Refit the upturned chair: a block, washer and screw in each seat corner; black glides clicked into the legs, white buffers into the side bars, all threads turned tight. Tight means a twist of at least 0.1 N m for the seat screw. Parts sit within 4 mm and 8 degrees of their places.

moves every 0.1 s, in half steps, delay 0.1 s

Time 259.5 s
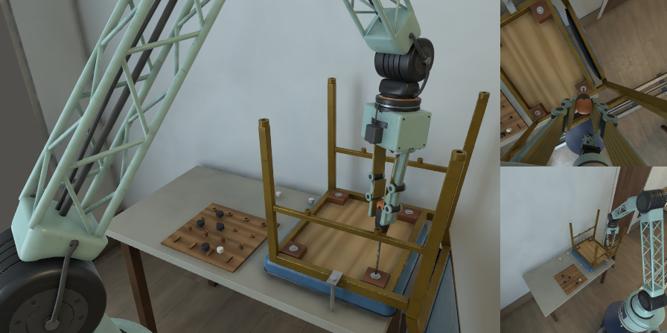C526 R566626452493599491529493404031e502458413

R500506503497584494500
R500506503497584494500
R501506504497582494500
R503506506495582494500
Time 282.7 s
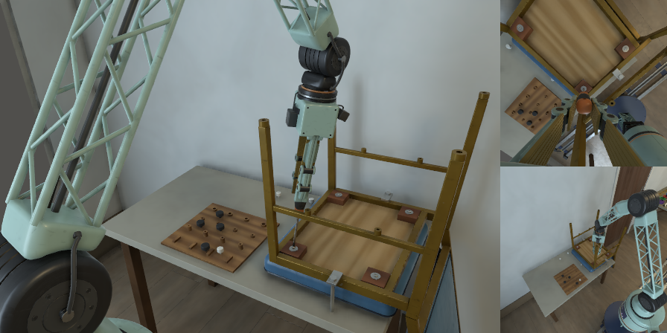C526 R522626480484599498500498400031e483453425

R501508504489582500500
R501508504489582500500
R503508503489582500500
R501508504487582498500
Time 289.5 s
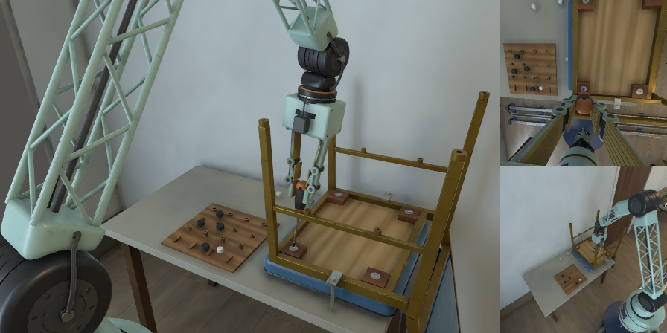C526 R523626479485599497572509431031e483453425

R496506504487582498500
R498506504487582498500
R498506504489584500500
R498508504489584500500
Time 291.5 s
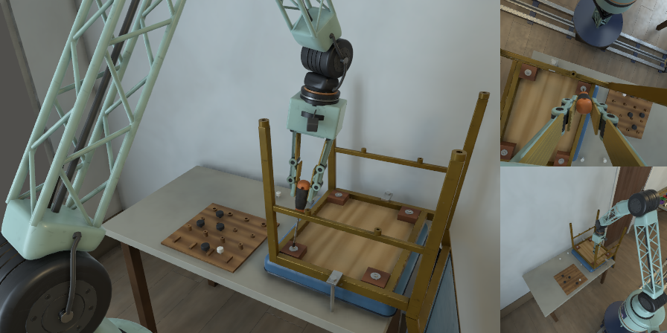C526 R524626482486599501409486540031e484454425

hold
hold
R497500500
R497494500500498500500
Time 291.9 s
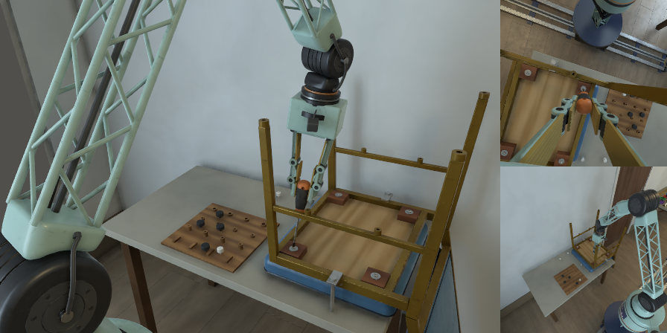C526 R525626482485599501410486540031e484454425

R497492500501486499500
R500492500504474502500
R499496501506458503500
R497498500507446502500
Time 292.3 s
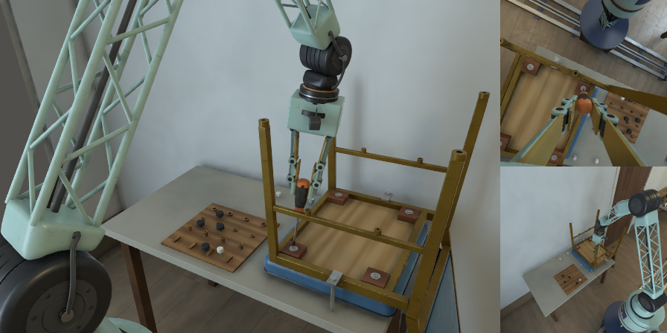C526 R524625482485599501405486526031e483453424

R496500501508434500500
R496498498511426500500
R496500498511422500500
R496500498511422500500
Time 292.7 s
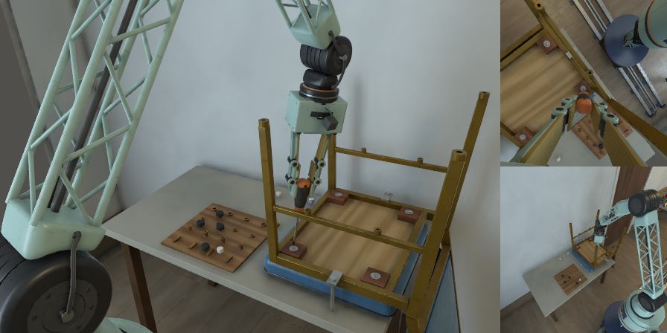C526 R523625482484599500405485474031e483453424

R496500498510422502500
R497498497510422502500
R497498497510422502500
R496498496510422502500
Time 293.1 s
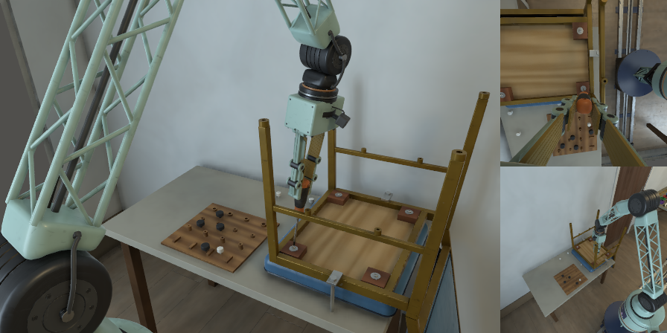C526 R522625481484599499437489423031e483453424

R497500497511420500500
R499500496513418502500
R500500494513418502500
R500500494511418500500
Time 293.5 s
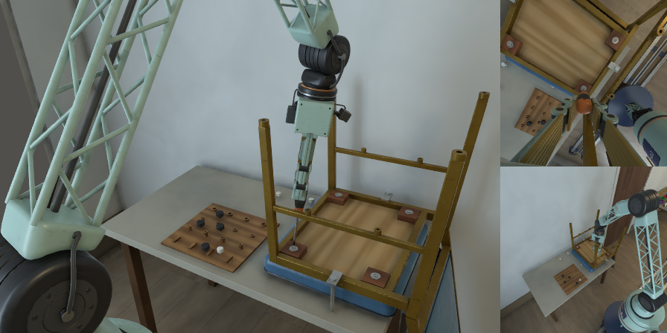C526 R522625481484599498493497400031e482453425

R500500494511416500500
R502500496511416500500
R502500496510418502500
R503500497510420502500
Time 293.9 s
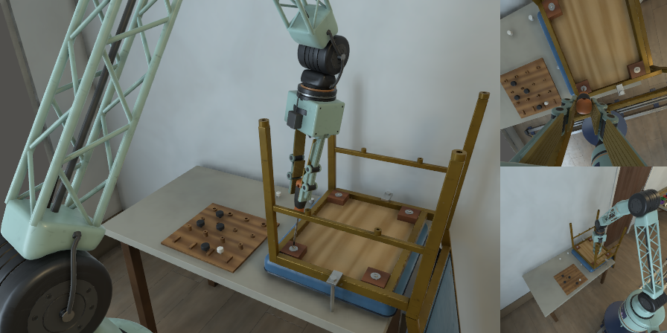C526 R522625479485599497554506416031e482453424

R504500496511422500500
R504500496511422500500
R504500499511422500500
R504500499511422500500
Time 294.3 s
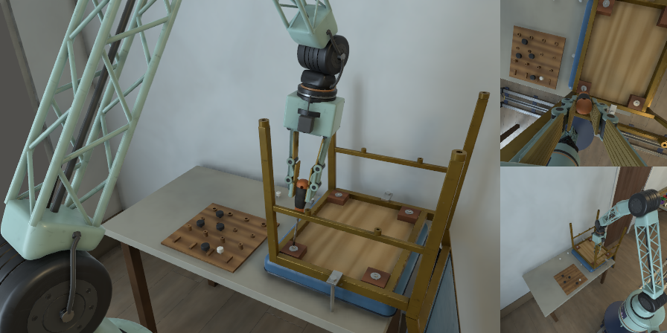C526 R523625479486599496592512463031e482452424

R504500499511422500500
R504500499511420500500
R504500502511422500500
R504500502511422500500
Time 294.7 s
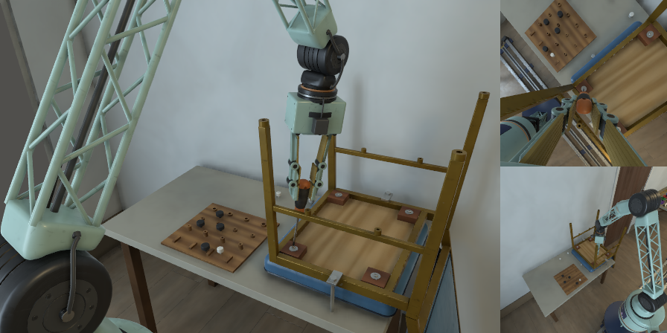C526 R524625479487599497598513516031e482452424

R504500502511422500500
R504500502511420500500
R503500503511422500500
R503500503511424500500
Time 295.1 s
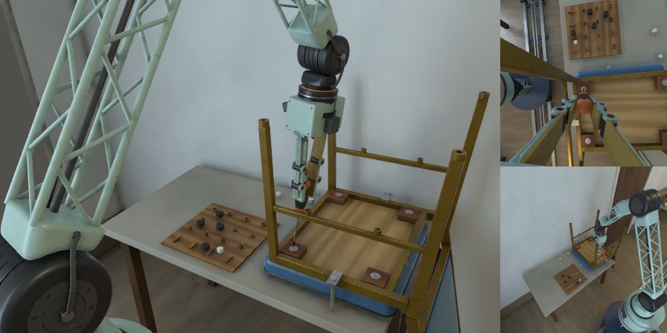C526 R525625479488599498566509575031e482452424

R503502503511426500500
R503508503507450502500
R501514501
R500510500497518500500
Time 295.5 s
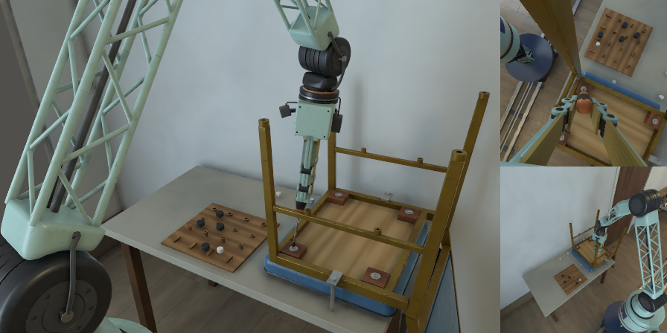C526 R525626480488599499527504596031e483453424

R497506497493546498500
R496506496490564498500
R496506496490574498500
R496506496490578498500
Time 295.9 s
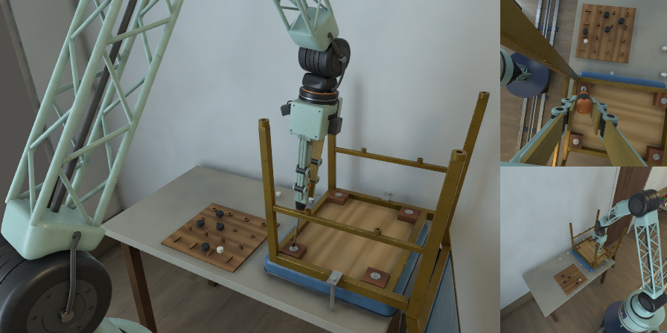C526 R525626479488599499560508580031e483453424

R496506498489580500500
R496506498489580500500
R496506498489578500500
R494506500490578498500
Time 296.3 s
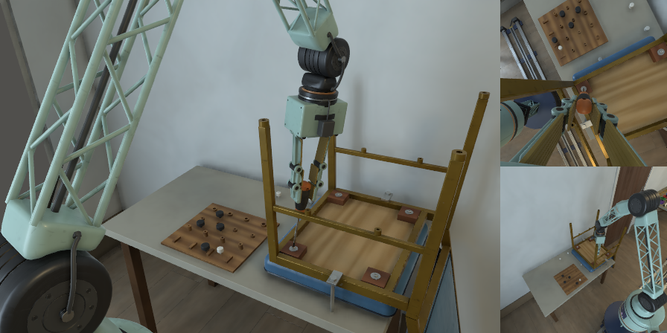C526 R524626479487599497594513532031e483453424

R494506500487580498500
R494506500489580497500
R494506500490580498500
R496506501489582500500
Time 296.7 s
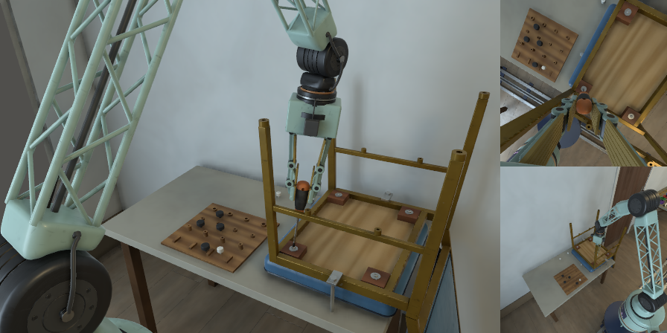C526 R523626479487599497596512473031e482453425

R496506504487584498500
R496506504487584498500
R496506504487582498500
R497506503489582500500
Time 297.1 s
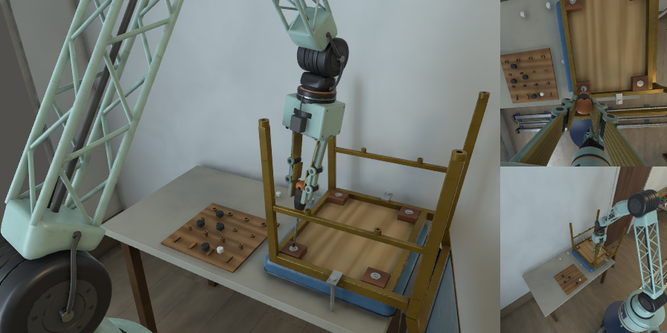C526 R522626479485599497561507421031e483453425

R498506504487584498500
R498506504487584498500
R498506504487582498500
R498506504487582498500
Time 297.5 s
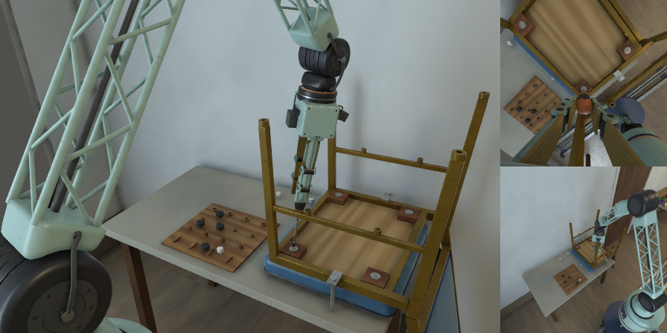C526 R522626480484599497504498400031e483454425

R501508504487582498500
R501508504489582500500
R501508504489584500500
R501508504487584498500
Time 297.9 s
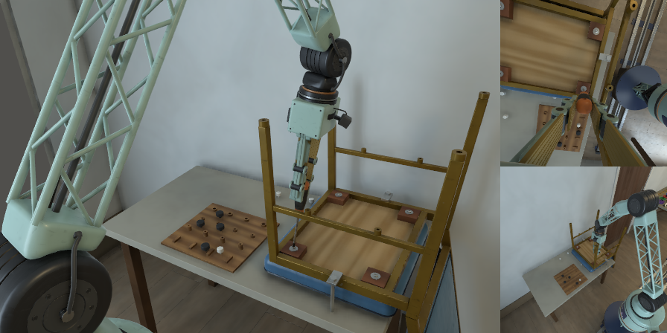C526 R522626481484599499445490417031e484454425

R504508504487582498500
R504508502490582498500
R503508500490584498500
R503508500490582498500
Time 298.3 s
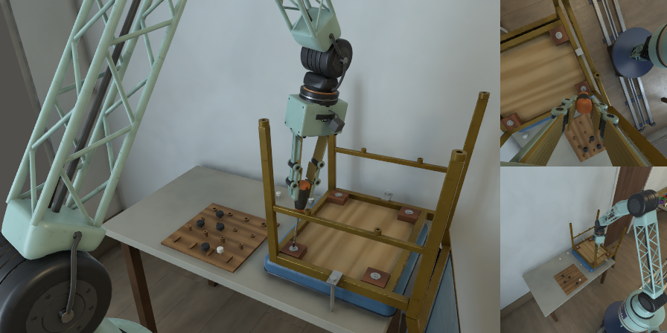C526 R523626482484599500407485465031e484454425

R504508502489580500500
R506508500489580500500
R504508499490576498500
R501506499493552498500
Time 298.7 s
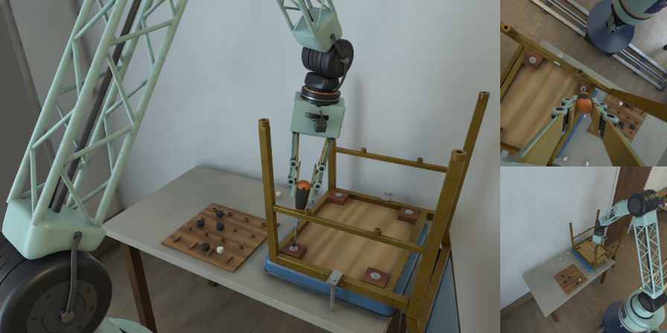C526 R524627482485599501404485525031e484454425

R500506500497522500500
hold
hold
R499500499
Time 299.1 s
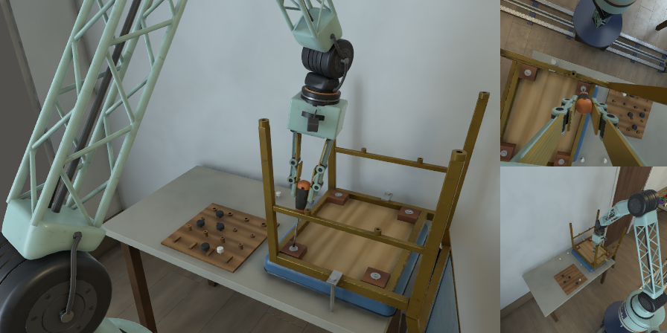C526 R525627482485599501409486540031e484454425

R499494499500498500500
R497490500501488499500
R497492500503474500500
R497496500506458500500
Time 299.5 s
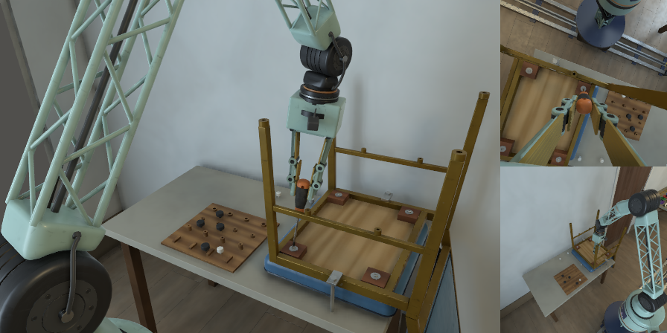C526 R524625482486599501407486534031e483453424

R499498501507446502500
R496498501510434502500
R496500501510426502500
R496500498511422500500
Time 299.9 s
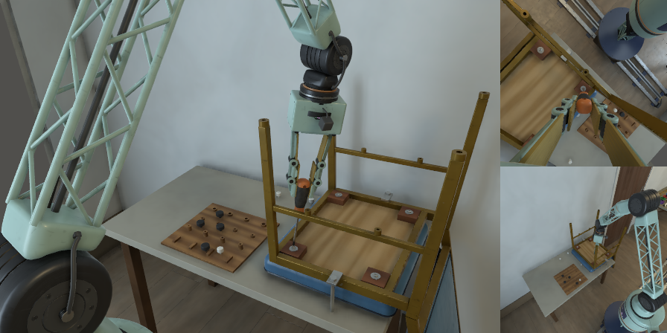C526 R524625482485599501401485496031e483453424

R496500498511422500500
R496498498510422502500
R497498497510422502500
R496500496510420502500
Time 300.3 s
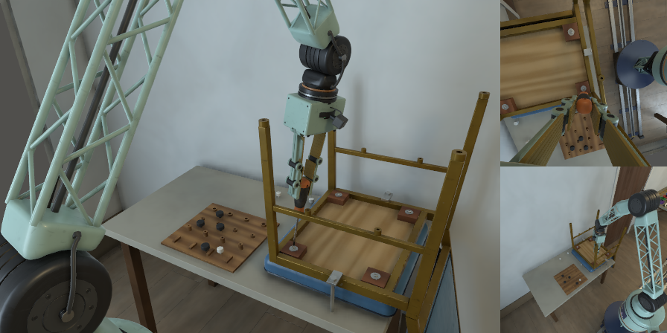C526 R523625482484599499426488434031e483453424

R496500496513420502500
R497500497511420500500
R500500494510420502500
R499500496510418502500
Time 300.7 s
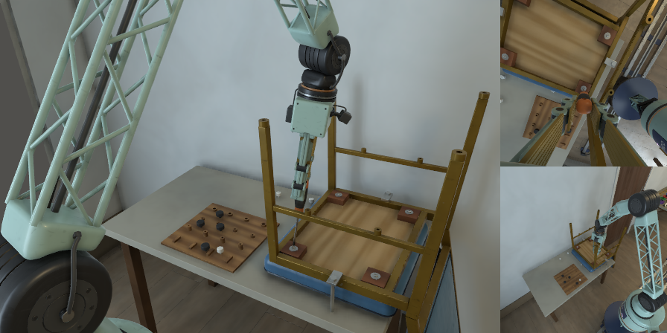C526 R522625481484599498478495403031e482453425

R500500494511418500500
R500498494511418500500
R502498496511416500500
R503500497510418502500
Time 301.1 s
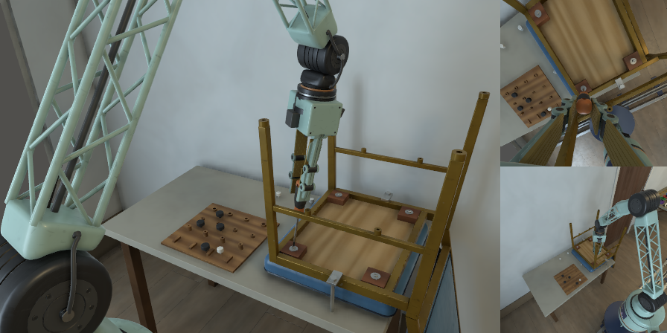C526 R522625480485599497540503408031e482453425

R503500497510420502500
R503500497511422500500
R504500496511422500500
R504500496511422500500
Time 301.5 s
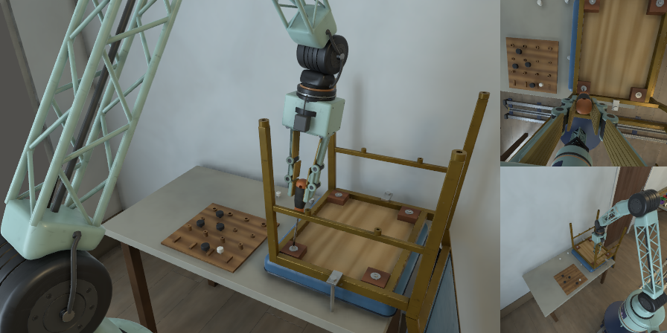C526 R523625479486599496585510449031e482453425

R504500499511422500500
R504500499511420500500
R506500500511420500500
R506500500510422502500
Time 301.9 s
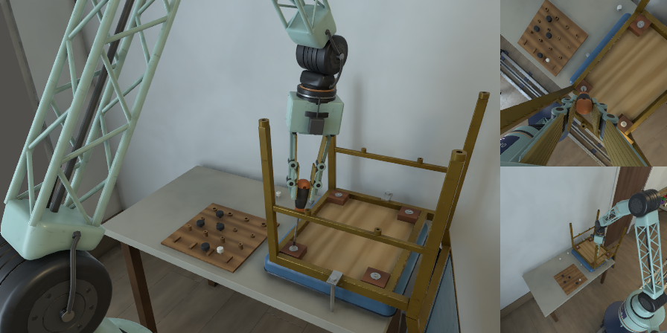C526 R524625479488599497599513508031e482452424

R504500502510422502500
R504502502511422500500
R504500502511422500500
R503500503511422500500
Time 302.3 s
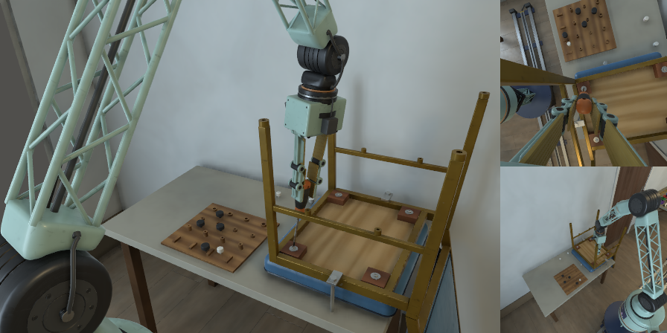C526 R525625479488599498577511563031e482452424

R501500504511422500500
R501502504511426500500
R501508501507450502500
R501514501
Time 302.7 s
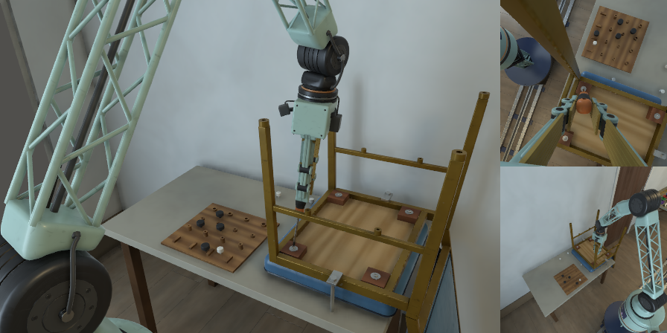C526 R525626480489599499531504595031e482452424

R500512500497518500500
R497508497494546500500
R496506496492564500500
R496506496490574498500
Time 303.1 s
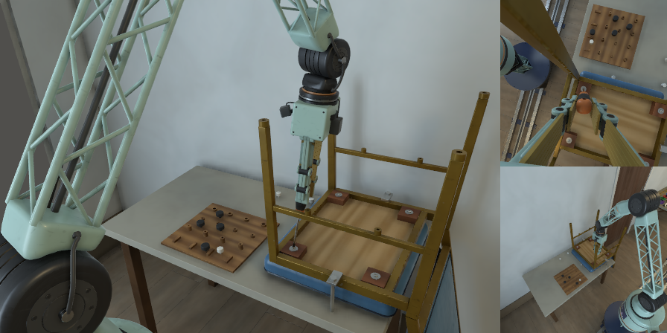C526 R525627479488599499548507588031e483453424

R497506497489578500500
R497506497489580500500
R496506498489580500500
R493506498490578498500
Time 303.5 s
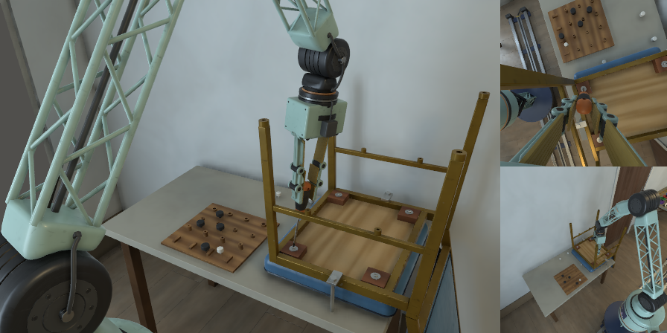C526 R525627479487599497588512545031e483453424

R494506500490578498500
R494506500489580500500
R496506501489580500500
R494506500490580498500
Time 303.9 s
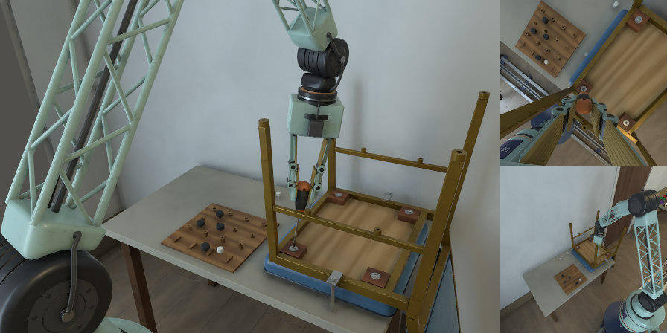C526 R523627479487599497598513487031e483453425

R496506501489582500500
R496506504489582500500
R496506504487582498500
R494506503487582498500
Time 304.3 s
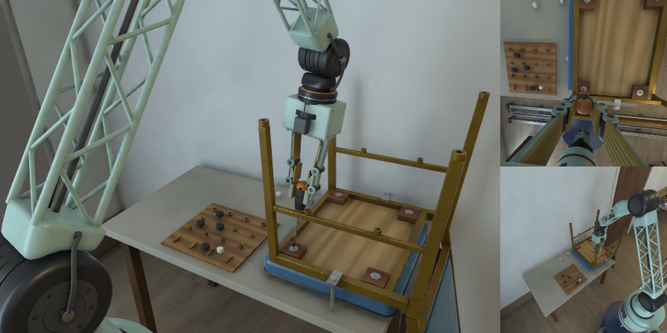C526 R523626479485599496573509432031e483453425

R496506504489584500500
R498506504489584500500
R498506504487582498500
R498506504487582498500
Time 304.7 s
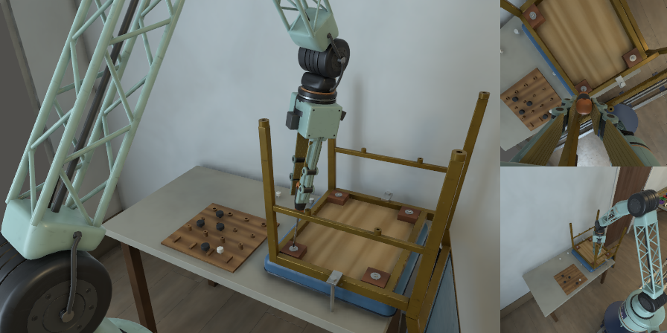C526 R522626480484599497519501402031e483453425

R500506506489584500500
R501506504489584500500
R501506504489582500500
R501506504487582498500
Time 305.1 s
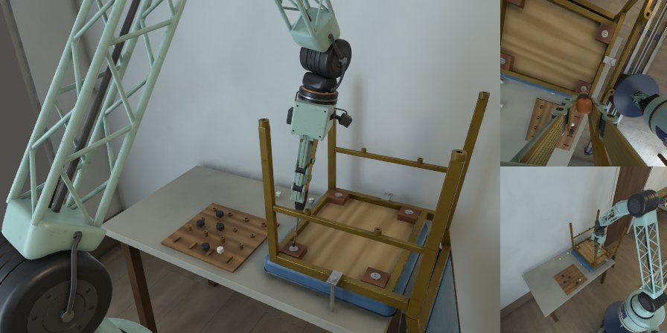C526 R522626481483599499458492409031e484454425

R501506504487582498500
R504506504489582500500
R504506502490584498500
R504506502490584498500
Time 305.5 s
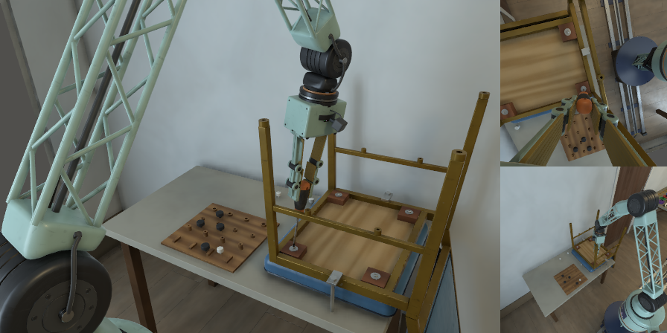C526 R523627482484599500414486451031e484454426

R504506502490580498500
R504508502489578500500
R506508500489580500500
R504508499490578498500
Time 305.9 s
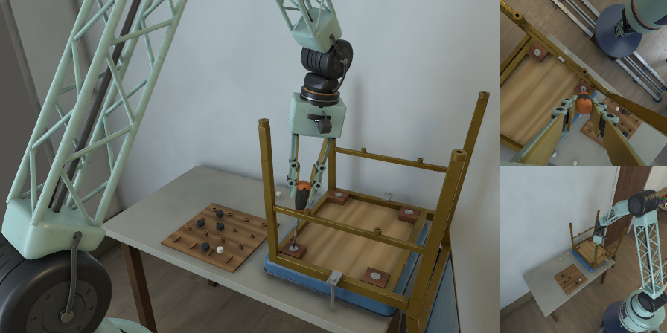C526 R524627482485599501402485510031e484454425

R501506499493552498500
R500506500496520498500
hold
hold
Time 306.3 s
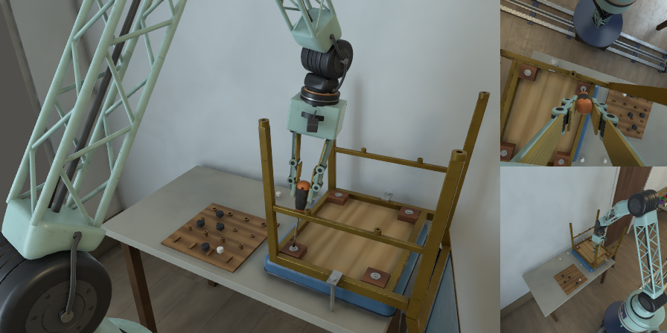C526 R524627482485599501409486540031e484454425

R499500499
R499494499501498499500
R497490500501488499500
R499492501503474500500
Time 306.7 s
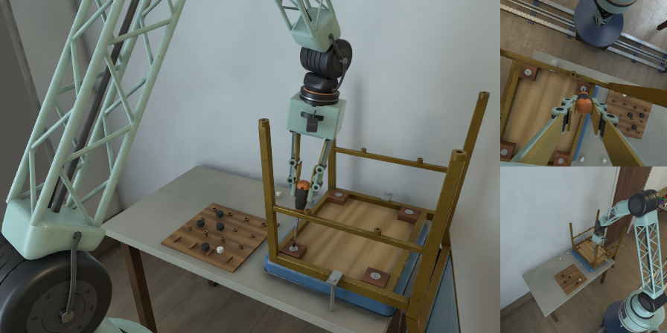C526 R524627482486599501409486539031e483453424

R499496501504458502500
R497498500507446502500
R496498501510434502500
R494500500510426502500
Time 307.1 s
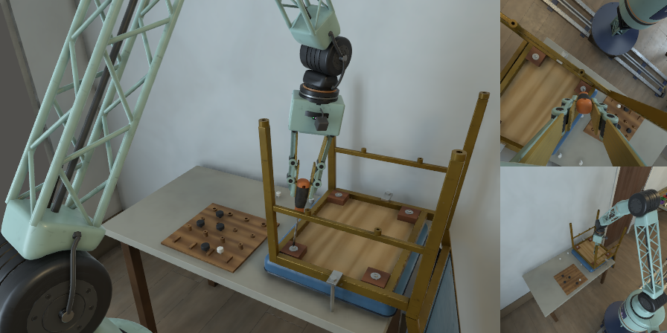C526 R524625482485599501401485504031e483453424

R496500498510422502500
R496500498511422500500
R497498497513422502500
R497498497511422503500
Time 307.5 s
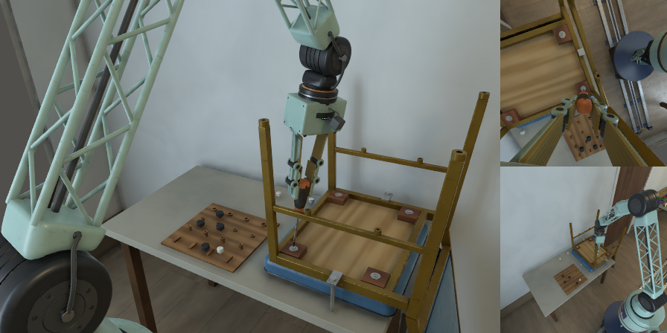C526 R523625482484599500413486453031e483453425

R497500497510420502500
R496500496510422502500
R497500494511420500500
R499500496511418500500
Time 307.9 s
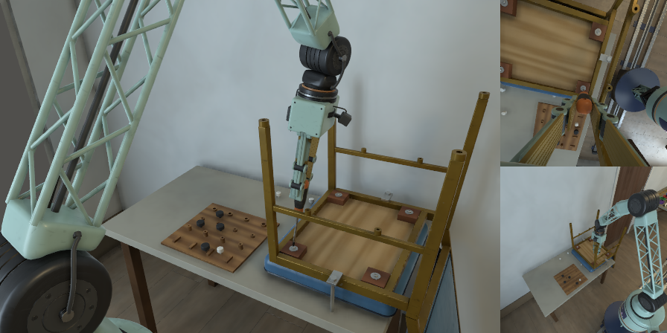C526 R522625481483599498463492408031e483453425

R499500496511418500500
R500498494511418500500
R502498496511418500500
R502500496511418500500
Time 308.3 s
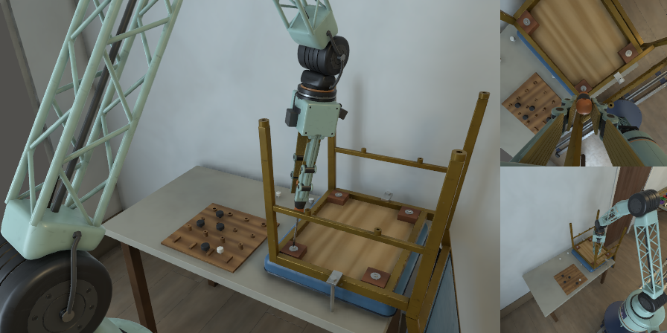C526 R522625480485599497525501403031e482453425

R503500494510418502500
R504500496510420502500
R503500497511422500500
R503500497511422500500
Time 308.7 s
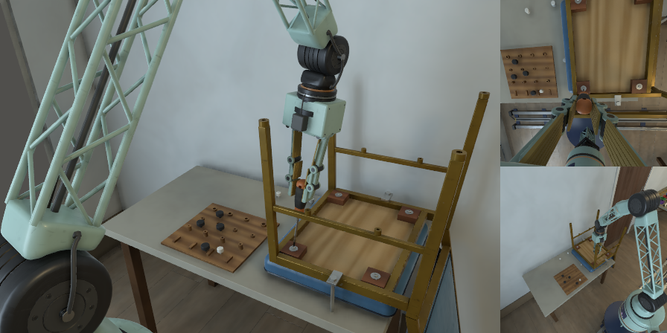C526 R523625479485599496577509436031e482453425

R503500497511420500500
R504500499511420500500
R506500500511422500500
R506500500511422500500
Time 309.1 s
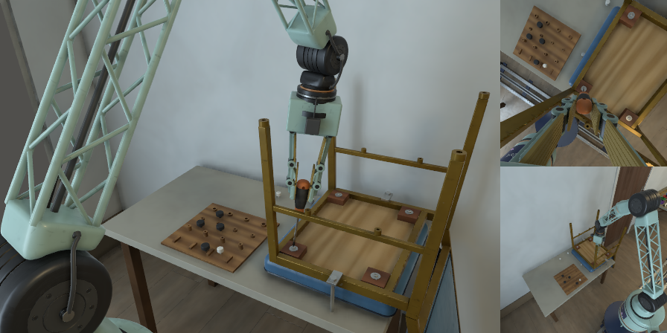C526 R523625479487599497599513493031e482452424

R506502500510422502500
R504500502511422500500
R504500502511422500500
R504498502511420500500
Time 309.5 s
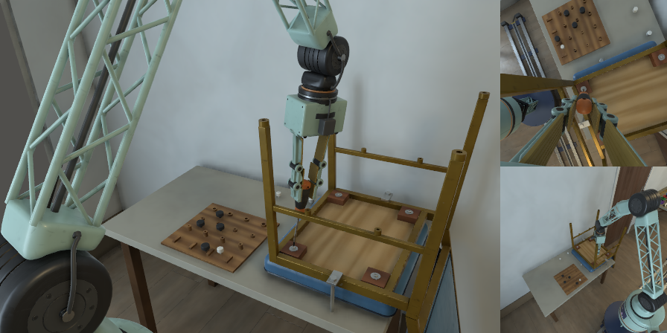C526 R524625479488599498585512551031e482452424

R503500503511420500500
R501502504511424500500
R501504504511428500500
R503508503507450502500
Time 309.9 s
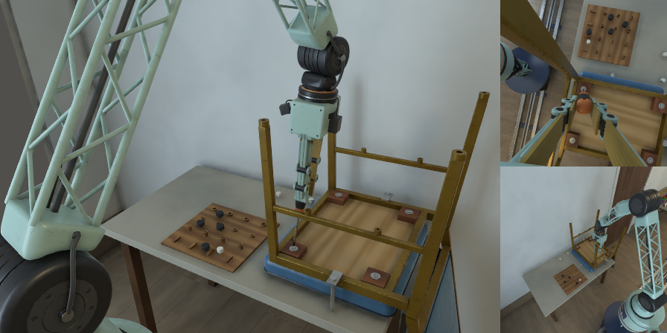C526 R525626480489599499542506591031e482452424

R501512501
R500510500497518500500
R497506497493546498500
R496506496490564498500
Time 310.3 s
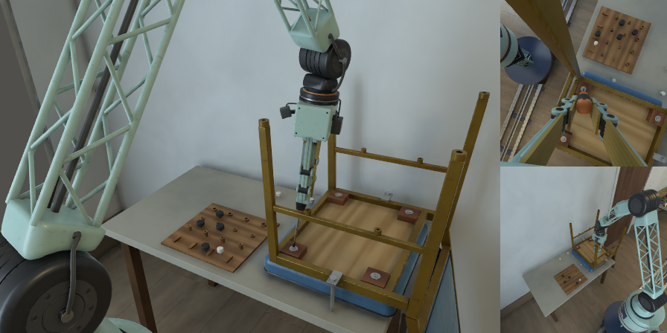C526 R525627480488599499537505593031e483453424

R496506496490574498500
R496506496489578500500
R497506497489580500500
R496506498489580500500
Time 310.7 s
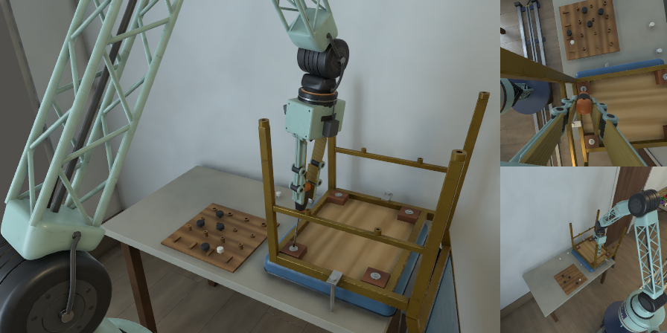C526 R525627479488599498580511559031e483453424

R494506497490578498500
R496506498490578498500
R494506500489582500500
R494506500487584498500
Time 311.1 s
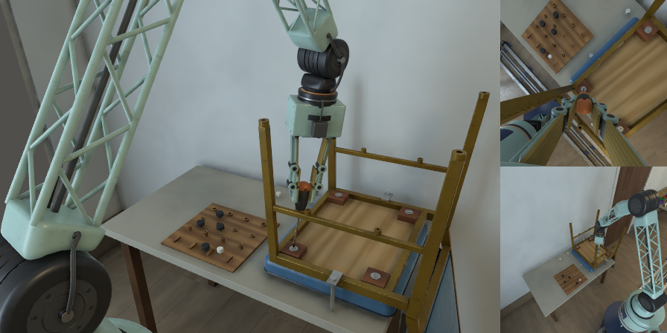C526 R524627479487599497599513503031e483453425

R493506501487582498500
R496506501487582498500
R496506501489584500500
R496506501489584500500
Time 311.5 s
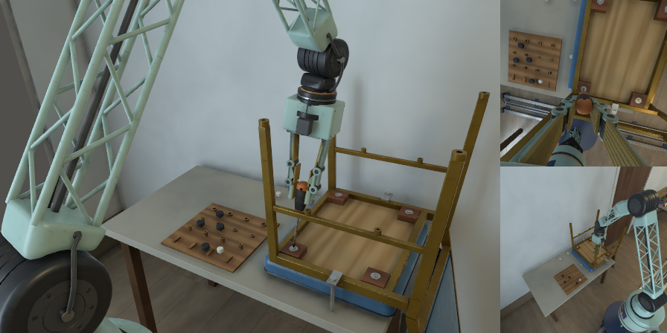C526 R523627479485599496582510443031e483453425

R496506504487582498500
R497506506487582498500
R496506504487582498500
R497506503489584500500
